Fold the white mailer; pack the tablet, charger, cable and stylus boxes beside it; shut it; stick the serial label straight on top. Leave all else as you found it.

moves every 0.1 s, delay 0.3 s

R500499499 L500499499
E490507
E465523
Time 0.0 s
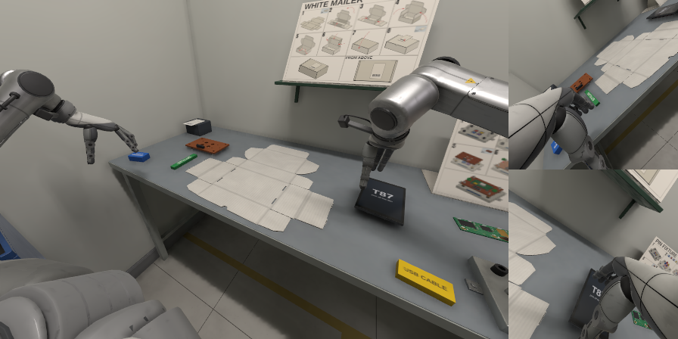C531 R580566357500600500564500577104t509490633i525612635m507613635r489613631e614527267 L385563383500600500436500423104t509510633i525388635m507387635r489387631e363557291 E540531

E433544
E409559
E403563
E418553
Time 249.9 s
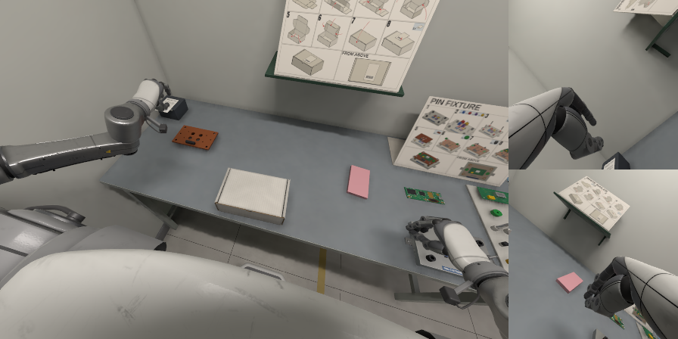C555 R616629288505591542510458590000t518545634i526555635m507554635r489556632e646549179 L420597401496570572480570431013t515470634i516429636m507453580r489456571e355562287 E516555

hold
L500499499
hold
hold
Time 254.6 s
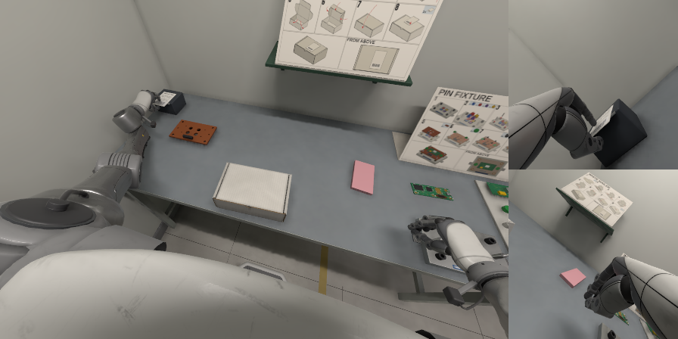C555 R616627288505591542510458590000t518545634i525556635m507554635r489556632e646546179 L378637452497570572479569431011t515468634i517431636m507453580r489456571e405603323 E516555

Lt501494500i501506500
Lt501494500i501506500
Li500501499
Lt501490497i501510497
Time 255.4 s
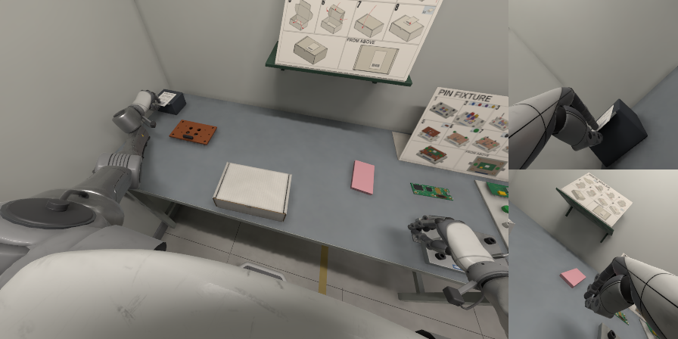C555 R616627288505591542510458590000t518545634i525556635m507554635r489556632e646546179 L378637452497570572479570431000t516461635i517440636m507453580r489456571e405603323 E516555

L500491497t500492498r500500499
L498481494t500492497i501511496
L497472489t500493498i502511496m500500499r500500499
L495463484t500492497r500500499e471500476
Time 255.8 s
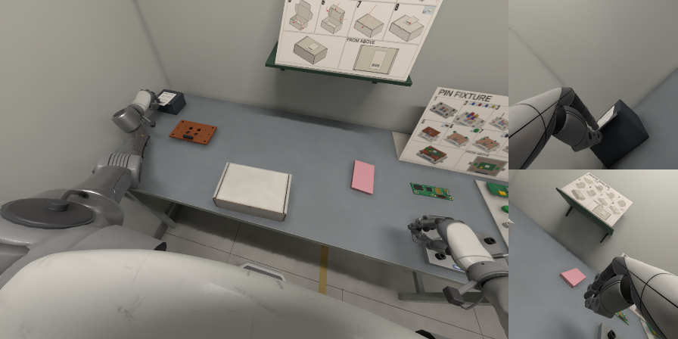C555 R616627288505591542510458590000t518545634i525556635m507554635r489556632e646546179 L378636452497570572479570432000t517459634i518441636m507453577r489456569e404603323 E516555

L494460481t500491497i502510496m500500499r500500499
L493460478t500489497i501511496m500500499r500499499
L494463478t500489496i501512495m500500499r500499499
L497476485t500487495i502513494m500500499
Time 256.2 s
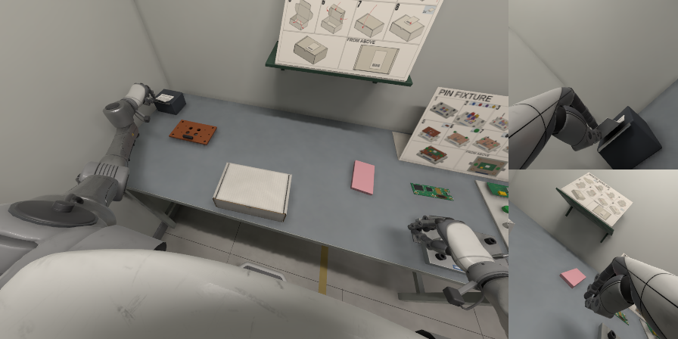C555 R616627288505591542510458590000t518545634i525556635m507554635r489556632e646546179 L377625448496570571479569431000t517457634i519445635m507453576r489456568e395605314 E516555

Lt501486495i503515494m500500499r500500499
Lt501485494i503516493m500500499
Lt501484494i503517493m500500498r500500498
Lt501483494i502518492m500500497r500499497
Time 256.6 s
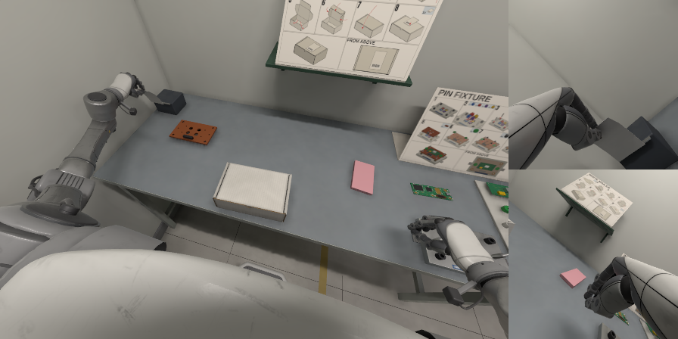C555 R616627288505591542510458590000t518545634i525556635m507554635r489556632e646546179 L374611440496570571479569431000t517457634i518445635m507453575r489455567e379599303 E516555

L499498498t501483494m500500497
Lt501482493m500500497r500499497
Lt501483493m500499497r500499497
L511496493t501483493
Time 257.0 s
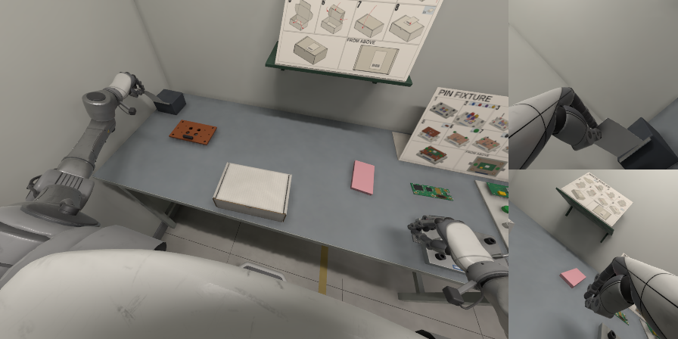C555 R616627288505591542510458590000t518545634i525556635m507554635r489556632e646546179 L374611440497570571479569431000t517457634i518446635m507453573r489455564e379599303 E516555

L531491481t501483493m500499498
L545487472t501481492i504520491
L551487468501501500500t502476490i505524488
L552488468t502474488i505526486
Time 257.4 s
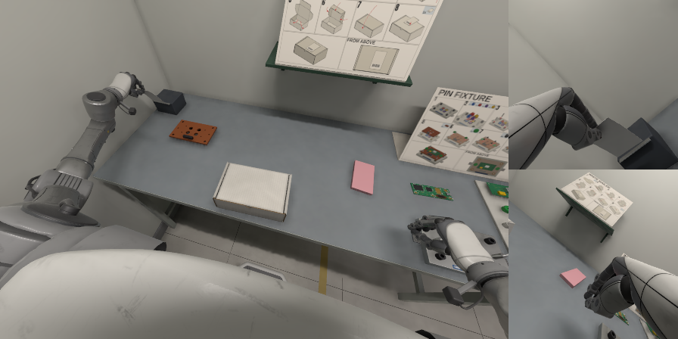C555 R616627288505591542510458590000t518545634i525556635m507554635r489556632e646546179 L376610439497570571479569431000t517456634i518446635m507452569r489454561e378598301 E516555

L550490468t502473488i505527486
L548491469t503472487i506528485m500500501e492463503
L548490469499501500500t503471486i506529484r500500501e497475505
L548489469t503471485i506530483m500500502e500485506
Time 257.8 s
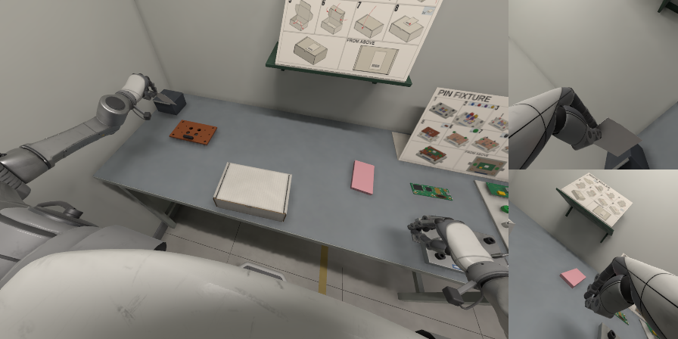C555 R616627288505591542510458590000t518545634i525556635m507554635r489556632e646547179 L397605427497569572479570432000t517456634i518446635m507451568r489454561e361573295 E516555

L548489469t503470485i507531483e502493507
L549488470t503469484i507532481e505501510
L549488470t503468484i507533481e507507512
L549489469t503467483i507534480m500500499e511515515
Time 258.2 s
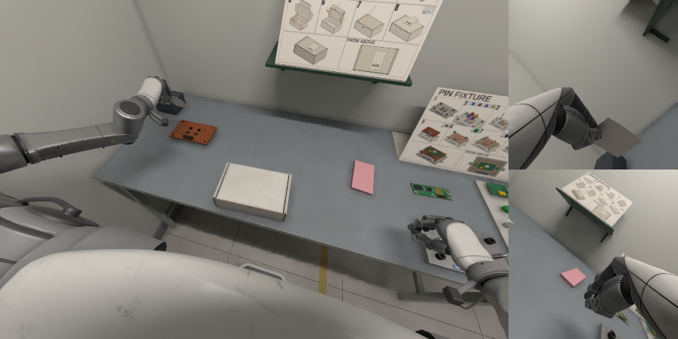C555 R616627288505591542510458590000t518545634i525556635m507554635r489556632e646546179 L418601413497569572479570432000t518456634i518446635m507452569r489454561e359561296 E516555

L549489469t504466482i508535479e514522517
L537491477t504465481i508535478e513517516
L517496489t504464480i508536477r500500499e508509509
L503499497t504463479i508537476
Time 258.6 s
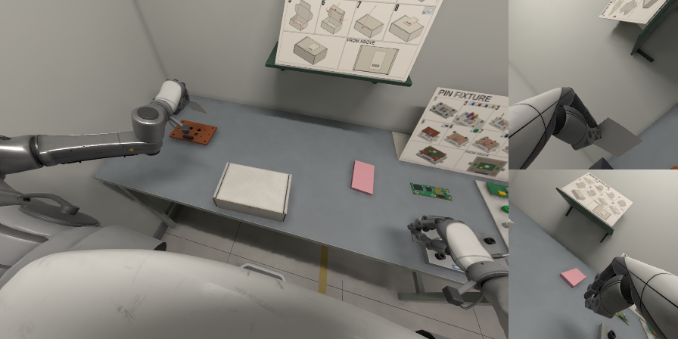C555 R616627288505591542510458590000t518545634i525556635m507554635r489556632e646546179 L440597400497569572478570432000t518456634i518446635m507452570r489454562e362564301 E516555

Lt504465481i508535478m500500499
Lt502473487i506528485m500500498r499499499
Lt501481492i504521490m500499498r499499498
Lt501483494i504518492r500500499
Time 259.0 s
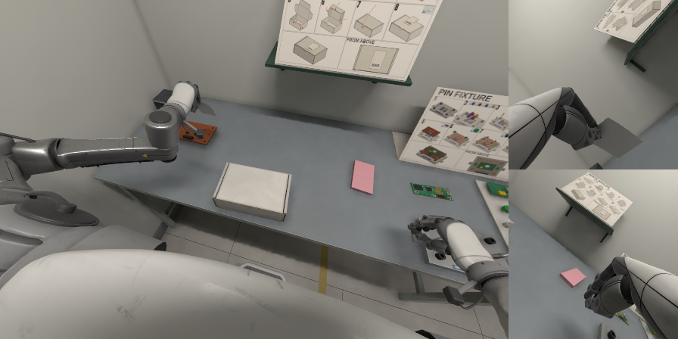C555 R616627288505591542510458590000t518545634i525556635m507554635r489556632e646546179 L450594394497570572478570432000t518456634i518446635m507452569r489454561e365569305 E516555

R499500500 L499500500t501483493
L499500500t501482493
Lt501482493m500501501
Lt501482493r500500501
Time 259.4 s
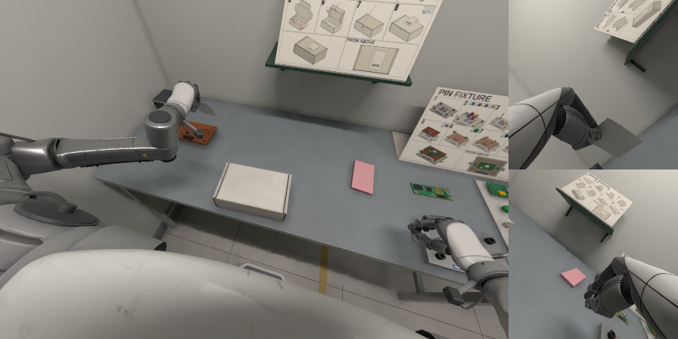C555 R616627288505591542510458590000t518545634i525556635m507554635r489556632e646546179 L450594394497570572478570432000t517457634i518446635m507451567r489453559e365569305 E516555

Lt501482493
Lt501482493
Lt501482493 B497493506
Lt501482493 B492481516
Lt501482493 B486468526
Lt501482493 B482458533
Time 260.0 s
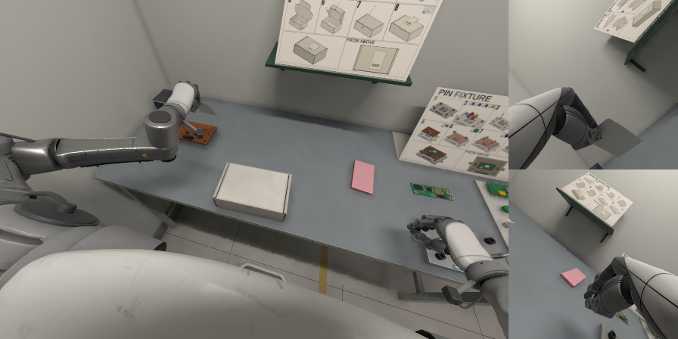C555 R616627288505591542510458590000t518545634i525556635m507554635r489556632e646547179 L450595394497570572478570432000t517457634i518446635m507452568r489453560e365569305 E516555

L504496496t501482493 B480450539
Lt501482493 B478446544
Lt501482493 B478446544
Lt500482493 B479450541
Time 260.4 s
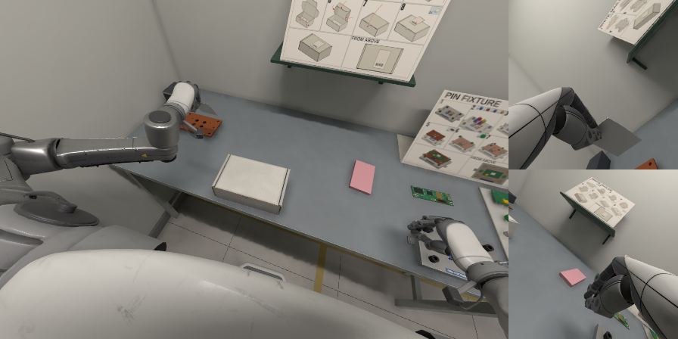C555 R616627288505591542510458590000t518545634i525556635m507554635r489556632e646547179 L450594394497570572478570432000t517457634i518446635m507452568r489453560e365569305 E516555

Lt500482493 B482457535
Lt500482493 B486466527
Lt500482493 B491479517
Lt500482493 B496492507
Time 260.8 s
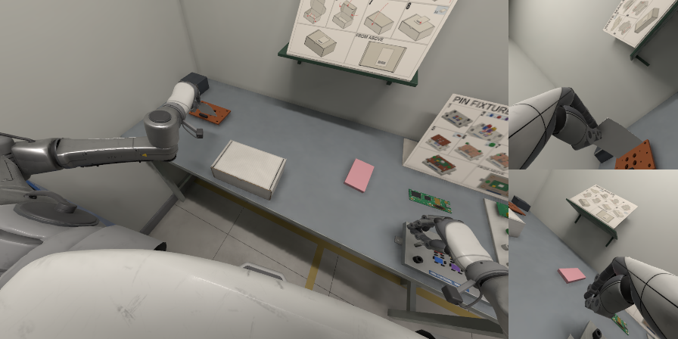C555 R616627289505591542510458590000t518545634i525556635m507554635r489556632e643547180 L449594394497569572478570432000t517457634i518446635m507452568r489453560e363569309 E516555

Lt500482493
Lt500482493
Lt500482493
Lt500482493
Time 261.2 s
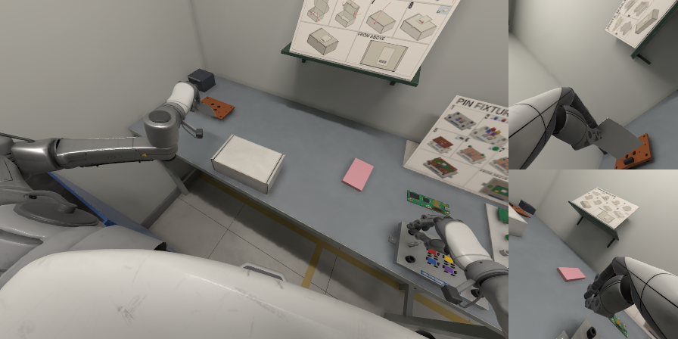C555 R615627289505591542510458590000t518545634i525556635m507554635r489556632e645547180 L449594394497569572478570432000t517457634i518446635m507452568r489453560e364569305 E516555

Lt500482493
Lt500482493
Lt500482493
Lt500482493
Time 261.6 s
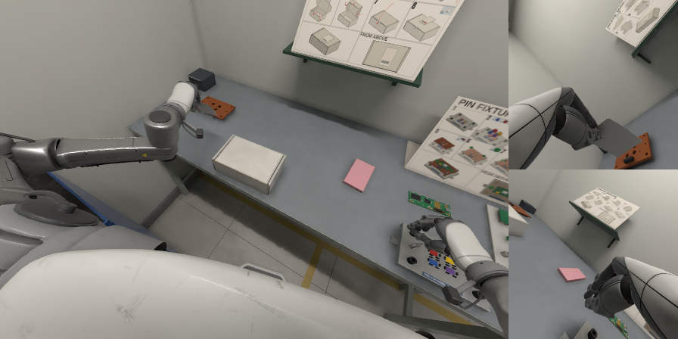C555 R616627288505591542510458590000t518545634i525556635m507554635r489556632e646547179 L450594394497570572478570432000t517457634i518446635m507452568r489453560e365569305 E516555

Lt500482493
R496499503499499500500 L504500496t500482493
R484496520497496500500e506518517 L520505486502502499500t500482493
R471493537494492500500e510532529 L536510476503504499500t500482493
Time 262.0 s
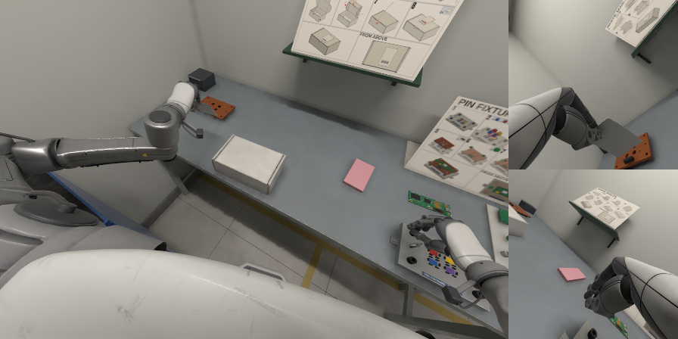C555 R616627288505591542510458590000t518545634i525556635m507554635r489556632e646547179 L450595394497570572478570432000t517457634i518446635m507452568r489453560e365569305 E516555

R464492544493490499500e511539541 L542512473503505499500t500480492i504520491
R462492544493490499500e510538550 L543512472503505499500t501474488i505526486
R461492544492490500500e509532561 L543513471503505498500t502470485i506530483
R460491544492489500500e507523569 L544513470503505498500t503466483i507533480
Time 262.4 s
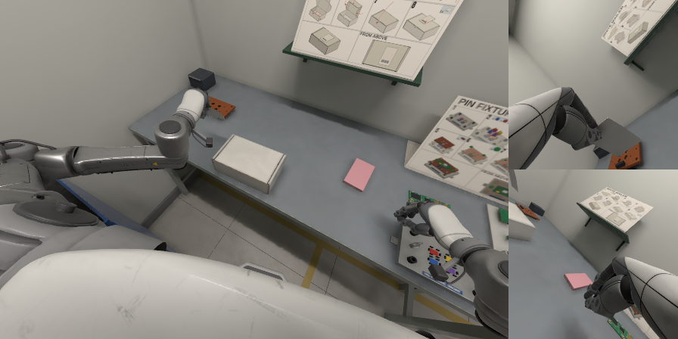C555 R605625302501594535501465594000t518545634i525556635m507554635r489556632e650559191 L463598386502567574476572435000t517457634i518446635m507452568r489453560e371581308 E516555

R459491545492489499500e503518574 L544513470503505498500t504463479i508536476
R459492544492489499500e497514576 L544513471503506498500t504461478i508538475
R456492542492489500500e491510576 L545513471503506499500t504461478
R453492539492489500500e485512572 L542512472503505499500t504462478
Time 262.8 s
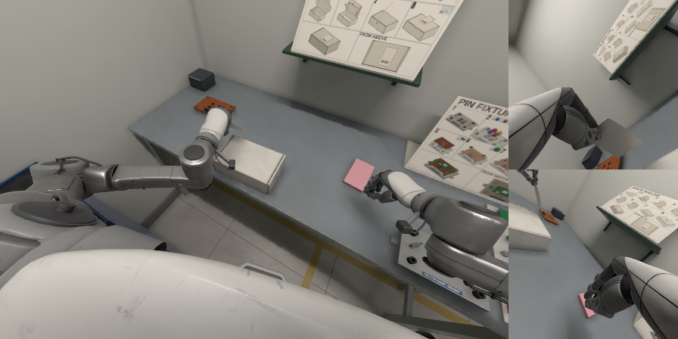C555 R590623319498597525488475596000t518545634i525556635m507554635r489556632e652568212 L480603374507564577474575440000t517456634i519446635m507452568r489453560e381594310 E516555

R451494535492489500500e479509570 L527507481502504499500t504462478
R448495531492489500500e476502568 L509503492t504462478
R445496528492488500500 Lt503464480i508536476
R444497525492488500500 Lt502471486i506530483m500499499r500500499
